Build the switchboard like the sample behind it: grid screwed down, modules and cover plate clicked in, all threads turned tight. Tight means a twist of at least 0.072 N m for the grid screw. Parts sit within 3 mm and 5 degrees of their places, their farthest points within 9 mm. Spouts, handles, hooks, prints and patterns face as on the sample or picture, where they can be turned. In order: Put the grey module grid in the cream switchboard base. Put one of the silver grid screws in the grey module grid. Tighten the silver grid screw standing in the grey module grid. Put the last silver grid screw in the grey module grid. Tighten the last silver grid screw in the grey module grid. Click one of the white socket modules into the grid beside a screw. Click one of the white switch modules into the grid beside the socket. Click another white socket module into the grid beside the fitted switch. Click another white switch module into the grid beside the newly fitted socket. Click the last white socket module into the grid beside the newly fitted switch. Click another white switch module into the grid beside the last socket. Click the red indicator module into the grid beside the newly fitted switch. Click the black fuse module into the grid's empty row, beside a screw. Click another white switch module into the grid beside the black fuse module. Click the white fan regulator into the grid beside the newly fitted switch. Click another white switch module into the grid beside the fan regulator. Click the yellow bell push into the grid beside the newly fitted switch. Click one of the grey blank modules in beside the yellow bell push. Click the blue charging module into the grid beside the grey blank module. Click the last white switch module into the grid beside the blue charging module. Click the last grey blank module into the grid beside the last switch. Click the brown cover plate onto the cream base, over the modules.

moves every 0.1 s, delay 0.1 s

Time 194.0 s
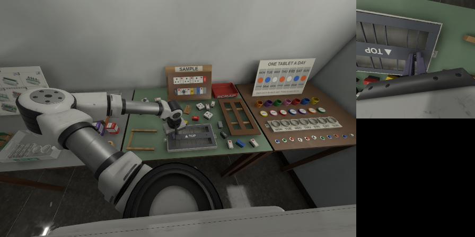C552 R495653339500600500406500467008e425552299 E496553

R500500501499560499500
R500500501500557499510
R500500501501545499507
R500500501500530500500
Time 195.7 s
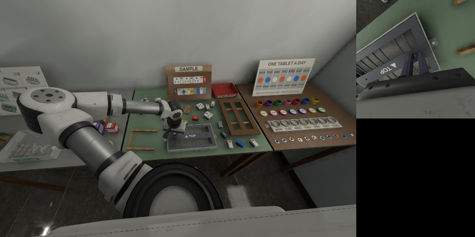C552 R495653339500600500400500497015e425553299 E496553

R500500500500440500500
R500500500500440501500
R501500500500440501500
R501500500500440500500
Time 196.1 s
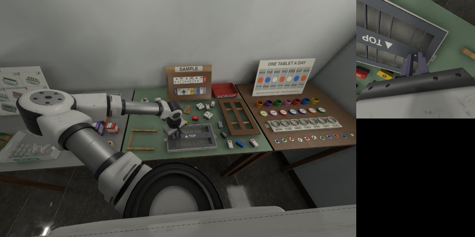C552 R495653339500600500440500420015e425554299 E496553

R500500500500440500500
R499500500500440500500e496507497
R500500500501440501500
R500500500501440501500
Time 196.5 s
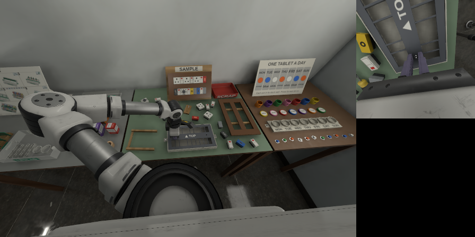C552 R495653339500600500513500401015e424555298 E496553

R500500500500440500500
R500500500500440500500
R500500500501440501500
R500500500501441501500
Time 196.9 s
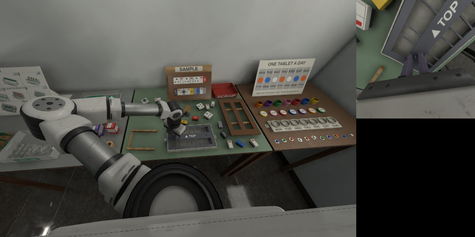C552 R495653339500600500586500448015e423558298 E496553

R500500500500440500500
R500500500500440500500
R500500500500440500500
R500500500500440501500
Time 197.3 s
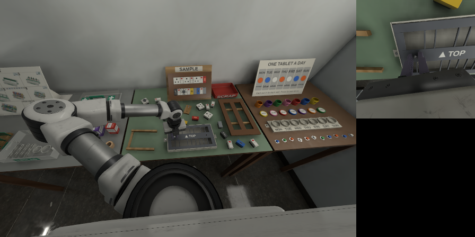C552 R495653339500600500594500534015e422560297 E496553

R500500500500440501486
R501500500501441501500e498510499
R500500500501443500500
R500500500500455500500
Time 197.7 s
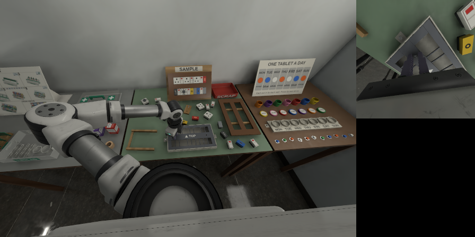C552 R495653339500600500533500594015e421563297 E496553

R500500500500472500500
R500501501500495500500
R500501501500516500500
R500501501500537500500
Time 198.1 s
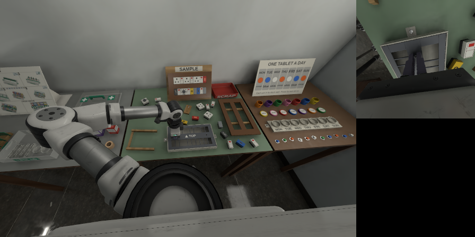C552 R495653339500600500495500600007e421564296 E496553

R500501501500552500500
R500501501500559499500
R500501501500561499500
R500501501500561500500
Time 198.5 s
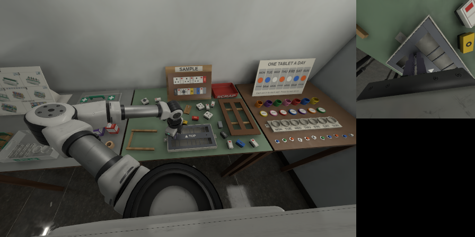C552 R495653339500600500555500583007e421562297 E496553

R500501501500561500500
R500501501500561499500
R500501501500561499500
R501501501500561499500
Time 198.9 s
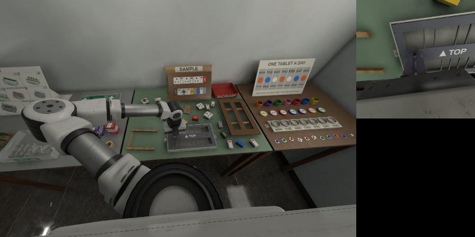C552 R495653338500600500600500498007e422558298 E496553

R501501501500561500500
R501501501500561499500
R500501501500561499500
R500501501500561499500
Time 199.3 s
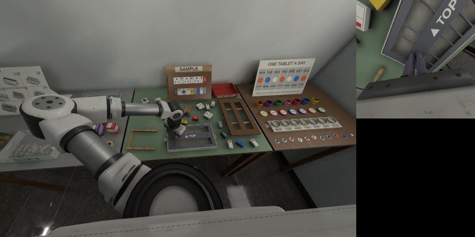C552 R495653338500600500562500421007e423556298 E496553

R501501501499561500500
R501501501499561500500
R501501501500561499500
R501501501500561499500
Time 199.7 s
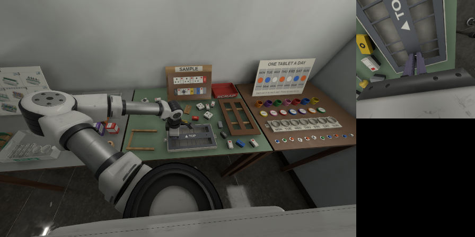C552 R495653339499600500488500401007e424554299 E496553

R500501501500561499500
R501501501499561499500e500500501
R500501501499561499500
R500501501500561500500
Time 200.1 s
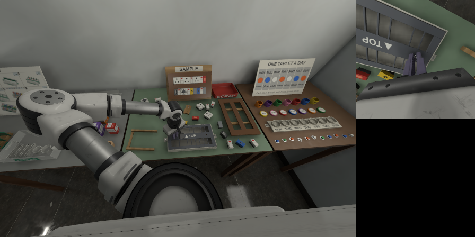C552 R495653339500600500415500447007e425553299 E496553

R500501500500560500500
R500501500500560499500
R500501500500558499510
R500501501500545500507
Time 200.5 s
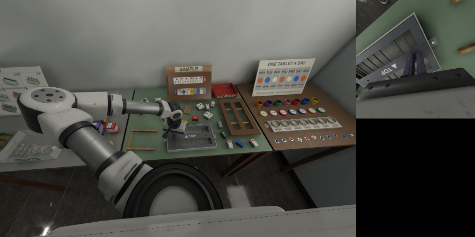C552 R495653339500600500410500543007e425552299 E496553

R500501501500529500500
R500500501500515500500
R500501500
hold
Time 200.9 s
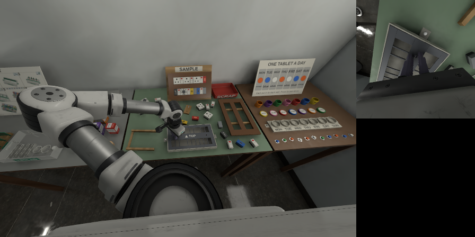C552 R495653339500600500432500573014e426551300 E496553

hold
hold
hold
R500500500500490500500
R500500500500478500500
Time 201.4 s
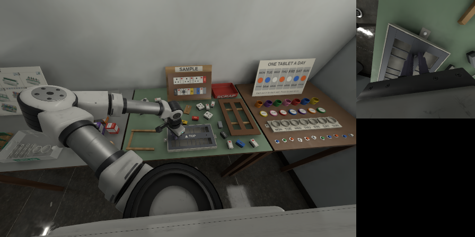C552 R495653339500600500432500573014e426551300 E496553

R500500500500462500500
R500500500500449500500
R500500500500442500500
R500500500500440501500
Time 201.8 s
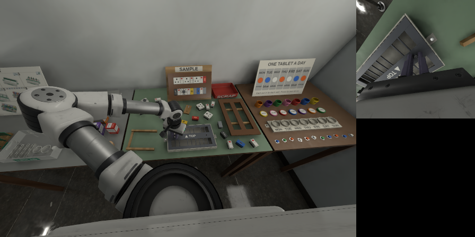C552 R495653339500600500402500519014e425552299 E496553

R500500500500440501500
R500500501501440501500e496506498
R500500500501440500500
R500500500500440500500
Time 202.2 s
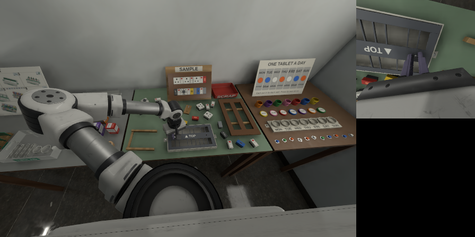C552 R495653339500600500424500435014e424554299 E496553

R500500500500440500500
R500500500500440501500
R500500500500441501500
R500500500500441500500
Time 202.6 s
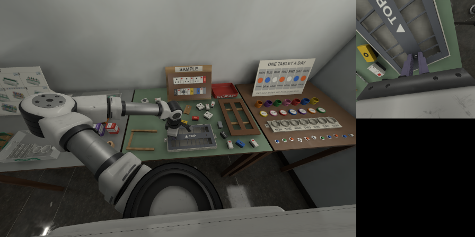C552 R495653339500600500492500400014e424556299 E496553

R500500500501440500500
R500500500501440501500
R500500500500440501500
R500500500500440500500
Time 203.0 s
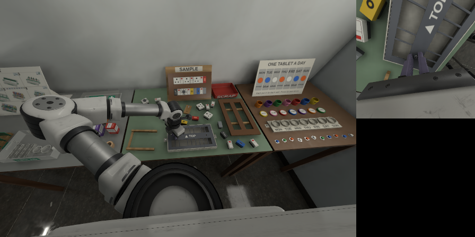C552 R495653339500600500579500439014e423558298 E496553

R500500500500440500500
R500500500500440501500
R500500500500440501500
R501500500501440501500
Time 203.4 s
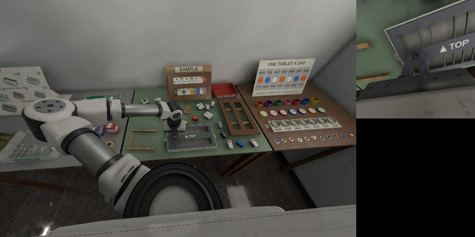C552 R495653339500600500599500512014e422559298 E496553

R500500500501440501500
R500500500500440500486
R500500500500440500500
R500500500500443501500e497510498
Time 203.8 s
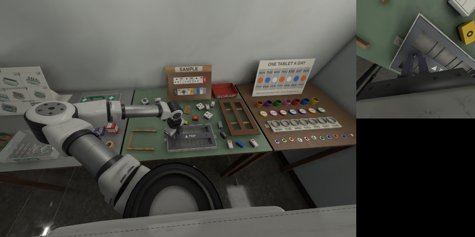C552 R495653339500600500553500585014e421562297 E496553

R500500500500456501500
R501500501501472500500
R501500501501495500500
R500500501500516500500
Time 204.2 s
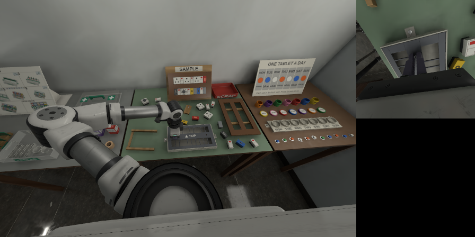C552 R495653338500600500490500600007e421565296 E496553

R500500501500537499500
R500500501500552499500
R501500501500559499500
R501500501500561500500
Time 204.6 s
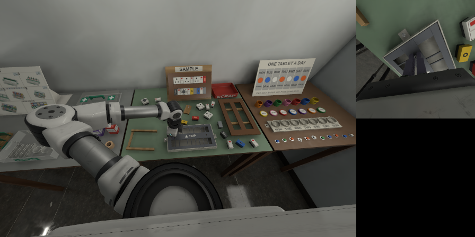C552 R495653339500600500546500589007e421562297 E496553

R500500501500561500500
R500500501500561499500
R500500501500561499500
R501500501500561499500
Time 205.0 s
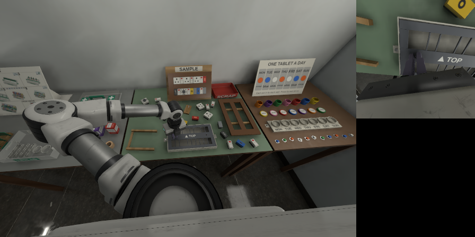C552 R495653338500600500595500531007e422560297 E496553

R501500501500561499500
R501500501500561499500
R500500501500562499500
R500500501500562499500
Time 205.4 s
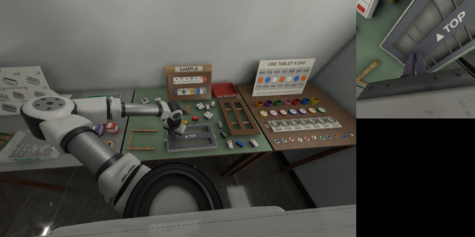C552 R495653338500600500584500446007e423557298 E496553

R500500501500561499500
R501500501500561500500
R501500501500561500500
R500500501500561499500
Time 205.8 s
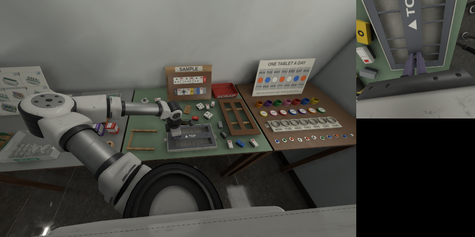C552 R495653339500600500499500400007e424554299 E496553

R500500501499561499500
R500500501500561500500
R500500501500561500500
R500500501500561500500
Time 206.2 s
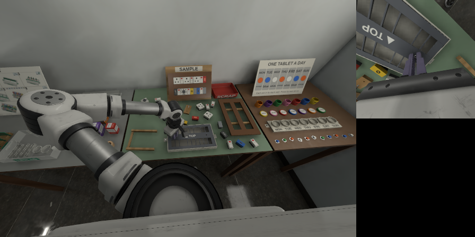C552 R495653339500600500429500429007e425553299 E496553

R500500501500561499500
R500500501500561499500
R500500501500560500500
R500500501500557500510
